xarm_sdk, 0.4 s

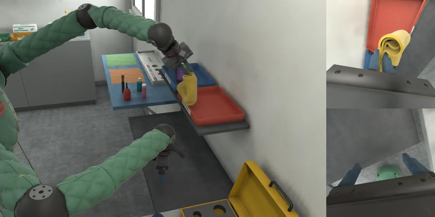R 790 -361 924, 3 10 -99, -30 -95 -10, 110. L 930 -228 1306, 62 0 -78, -78 0 -62, 10. Base. Camera 542 -1168 1767, 24 81 -53, 96 -27 4
right.set_servo_cartesian([790.2, -361.3, 924.1, -174.1, 0.2, -17.3])
right.set_gripper_position(850)
left.set_servo_cartesian([930.4, -227.5, 1305.7, -141.4, 0.1, -89.9])
left.set_gripper_position(75)
base.move(0.0, 0.0, 0.0)

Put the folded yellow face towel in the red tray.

right.set_servo_cartesian([790.0, -361.5, 924.4, -174.0, 0.2, -17.3])
left.set_servo_cartesian([1027.7, -253.0, 1294.4, -140.7, 0.0, -89.9])
left.set_gripper_position(44)
